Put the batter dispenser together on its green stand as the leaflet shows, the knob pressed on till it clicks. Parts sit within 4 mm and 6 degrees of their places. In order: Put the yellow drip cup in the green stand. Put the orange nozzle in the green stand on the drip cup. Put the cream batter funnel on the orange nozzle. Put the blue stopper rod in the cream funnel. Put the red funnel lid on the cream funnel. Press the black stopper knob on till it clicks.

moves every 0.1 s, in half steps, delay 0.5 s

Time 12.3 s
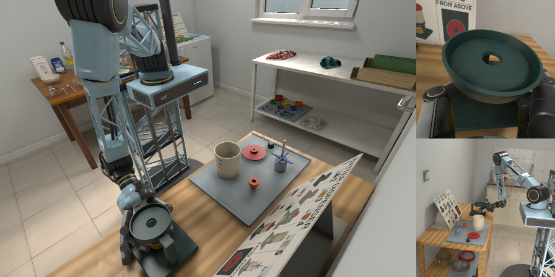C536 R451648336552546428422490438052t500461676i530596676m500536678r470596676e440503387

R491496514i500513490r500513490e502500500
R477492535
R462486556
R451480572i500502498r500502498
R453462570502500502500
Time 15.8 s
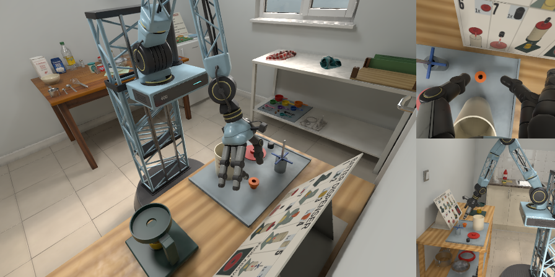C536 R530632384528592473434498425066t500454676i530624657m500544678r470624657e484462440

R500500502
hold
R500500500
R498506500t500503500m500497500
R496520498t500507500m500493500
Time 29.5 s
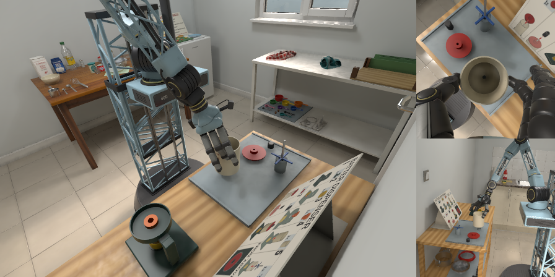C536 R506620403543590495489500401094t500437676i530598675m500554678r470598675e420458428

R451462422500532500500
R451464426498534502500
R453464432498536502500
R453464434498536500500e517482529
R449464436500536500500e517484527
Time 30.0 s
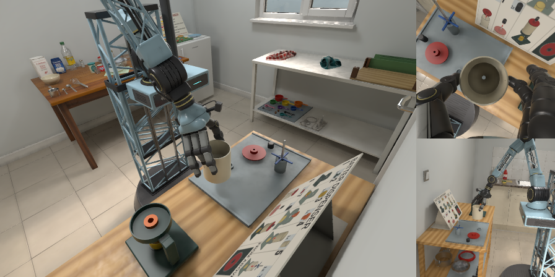C536 R495610383540590484460501408094t500437676i530594676m500554678r470594676e412454437

R446464440500536500500e525484527
R450464446500536502500e531484529
R446462448498534502500e533484525
R442462448498534502500e533486523
R438464447500536502500
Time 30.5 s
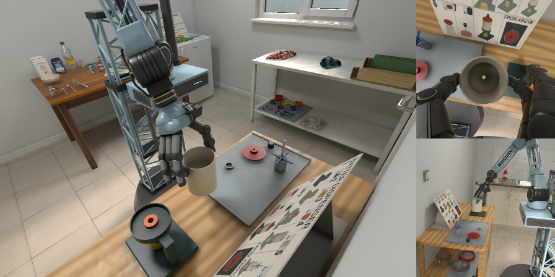C536 R481601364533590472433501426094t500437676i530594676m500554678r470594676e415450445

R440470450500536500500
R444478454500536500500
R452494460500536502500e532500493
R463508468498534502500e533504483
R473524479498534502500e539508478
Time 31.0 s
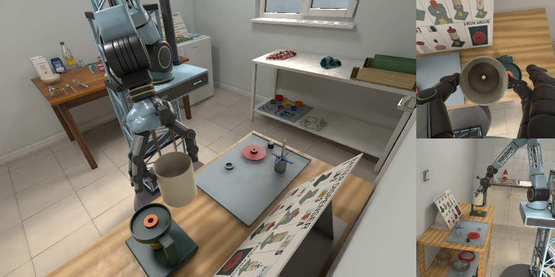C536 R466591349522590463413501451094t500437676i530594676m500554678r470594676e422446451

R483534485500532502500e545510474
R494536494500526502500
R500530498500518502500
R502518502498510502500
R500508502
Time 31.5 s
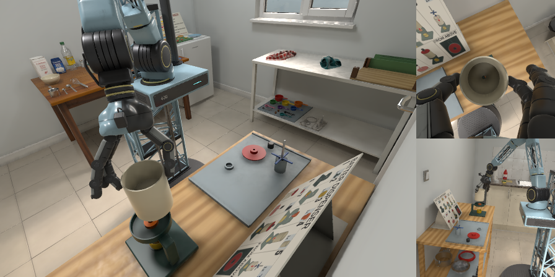C536 R452589338509590458402501482094t500437676i530594676m500554678r470594676e429447448

hold
hold
hold
R498508500500502500500
R496518500500504500500
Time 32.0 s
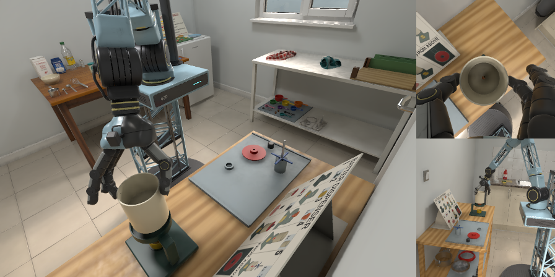C536 R451596337500590457400500500094t500437676i530594676m500554678r470594676e438449444

R496522500
R498522502
R498518502
R500516500
R502512500
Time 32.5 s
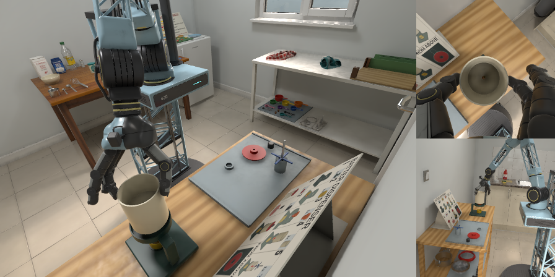C536 R450598337500590457400500501094t500437676i530594676m500554678r470594676e439449442

R500506500
hold
hold
Rt500512500m500482499
Rt500504500m500494500
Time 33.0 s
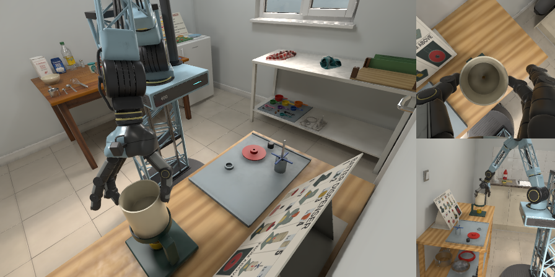C536 R450603337499590457400500501094t500437676i530594676m500554678r470594676e441451439

R500500500t500499500m500501500
hold
R500498500m500501500
R500496500t500499500
R500486500t500497501m500503500
R500478500t500492501i500510495m500507500r500510495
R500468500t500490500i500520489m500511500r500519489
R500466500i500520489m500511500r500520489
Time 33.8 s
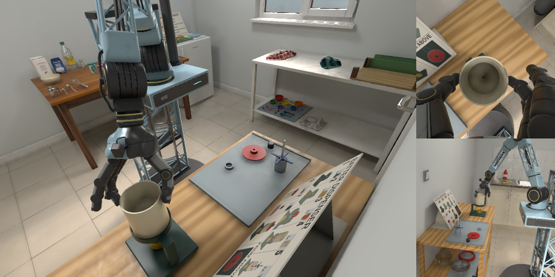C536 R450603337499590457400500502098t500435676i530594676m500556678r470594676e442451439

R500476500i500519488m500507500r500519487
R500490500i500512491r500512491
Rt500500499i500508493r500509493
Rt500502500
Ri500505496
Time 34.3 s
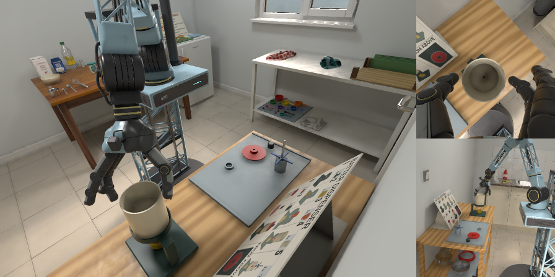C536 R450597337499590456400500502116t500426676i530611668m500566678r470610668e440449444

Rt500502500r500501499
R500500502t500503500m500498500
R506494506500494500500t500506500i500501499m500495500
R516488511500488500500t500509500m500491500
R529488519500486500500t500511500m500489500
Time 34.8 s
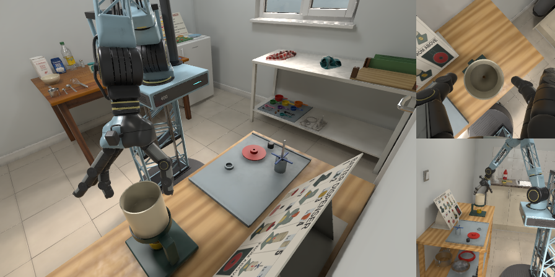C536 R450596337499590457400500502120t500425676i530621660m500568678r470624657e439448444

R541492528498484498500t500510500m500489500
R555496534498484498500t500508500m500489500
R560498538498486500500t500506500m500489500
R566500541500486500500t500507500m500488500
R568504543500488500500t500508500m500488500
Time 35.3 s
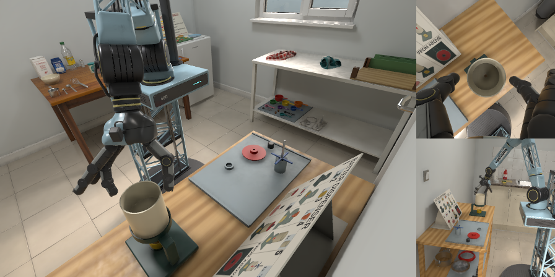C536 R452594338502590457400500496107t500432676i530625657m500562678r470625657e437448446

R564504543500490498500t500509500m500488500
R566504543500490498500t500509500m500488500
R566506543500492500500t500510500m500488500e523496517
R564506543500492500500t500511500m500489500e529496515
R564508541500492500500t500512500m500495500e533496517
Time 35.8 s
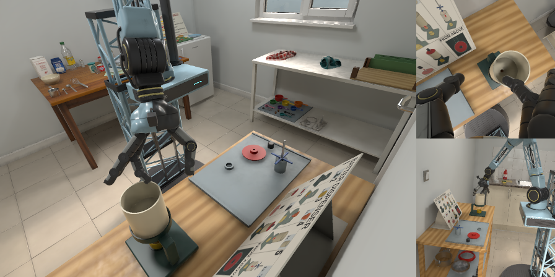C536 R468594348508590456402500483080t500442676i530625657m500545678r470625657e440445452

R564506541500492498500t500512500m500496500
R562506541500494498500t500512500
R560506538500494500500t500501500
R560506538500494500500t500501500
R560508538500494500500t500503500
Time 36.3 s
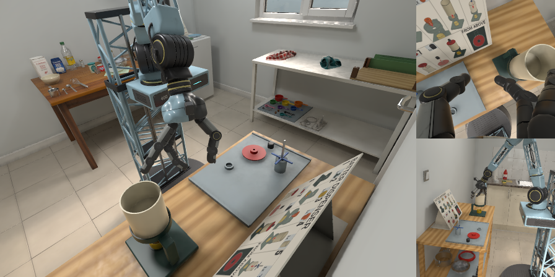C536 R487595360512589456403500474047t500457676i530625657m500528678r470625657e450444458

R558506538500494500500t500506500
R562508541500494500500e535502517
R562508541500494500500t500503499m500496499r500499501e535504519
R562508541498494498500t500507498i500496504m500489497r500495504e539504522
R566508543498494498500t500502500i500500499m500501500r500499500e539506522
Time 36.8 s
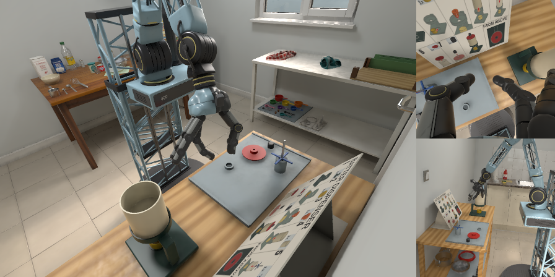C536 R504597370515589457405501469038t500465676i530625657m500526678r470625657e460444463

R566510543500492500500i500501499r500501499e541506522
R564510541500492500500e541508522
R564510541500492500500e541508524
R564512543500492500500
R566512543498490498500
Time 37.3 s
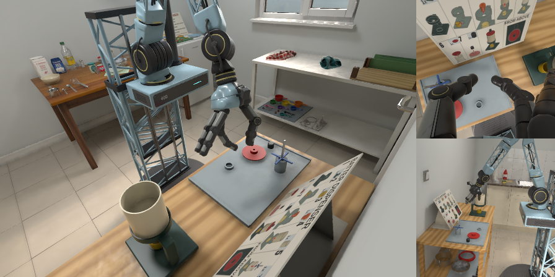C536 R521599381518588457407501464024t500473675i530622659m500520676r470621660e470445468

R564512543498490498500
R564514543500490500500
R562516539500488500500
R560518538498484498500
R555520536498482498500
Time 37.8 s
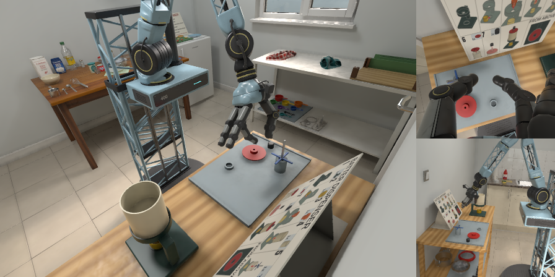C536 R538602392521588458410501456031t500472676i530625656m500526678r470625657e482448475

R545522530498484498500
R533522519500486500500
R519518515500488500500
R508512506500492498500
R504508504500494498500
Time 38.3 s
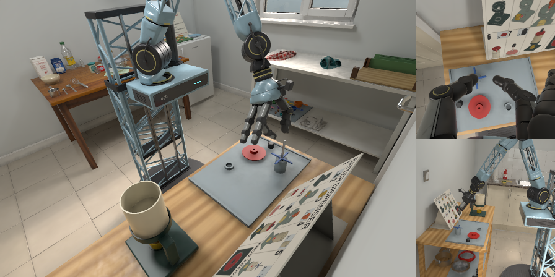C536 R555606402527588460416500445031t500472676i530625656m500526678r470625657e492451480

hold
hold
hold
R498516498498500500500t500502500m500499500
R498532496t500505500m500496500
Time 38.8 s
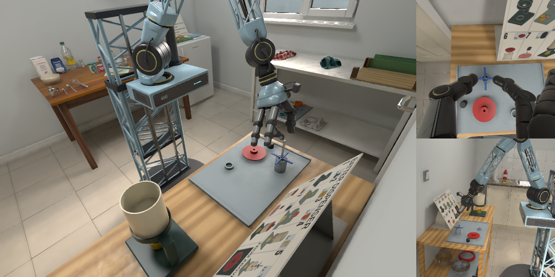C536 R560611406531587462422501438031t500472676i530625656m500526678r470625657e497454480

R500538498498498500500t500505500
R498534498t500505500m500496500
R498530500t500505500m500496500
R500526500t500505500m500496500
R500514500t500505500m500496500
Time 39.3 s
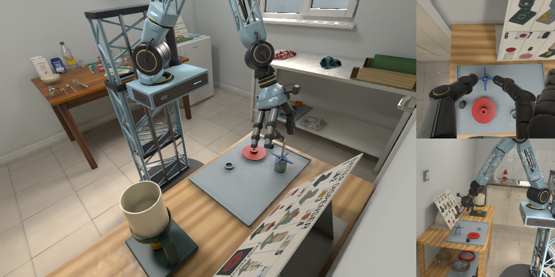C536 R560614405531587462422500437029t500473676i530625656m500525678r470625657e501456482

R498504500t500505500m500496500
Rt500505500m500496500
Rt500505500m500496500
Rt500505500m500495500
Rt500505500m500495500
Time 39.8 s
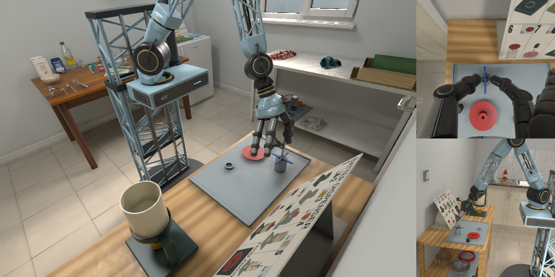C536 R560621405531587462422500437015t500480676i530625656m500519678r470625657e509462483

Rt500501500m500499500
Rt500504498i500497503m500494497r500497502
R500496500t500507496i500493506m500488494r500493506
R500472500t500509495i500493506m500485493r500493506
R500442500i500493506r500492506
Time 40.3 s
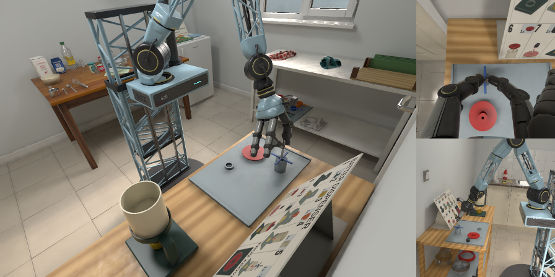C536 R560621405531587462422500437005t500486676i530625656m500514678r470625657e509462483

R498414500t500509496i500492506r500492506
R494402496t500509497i500492506m500486495r500492506
R475416483i500492506r500492505
R449440466i500492505r500492505e413466474
R438460459m500486494r500492505e425474475
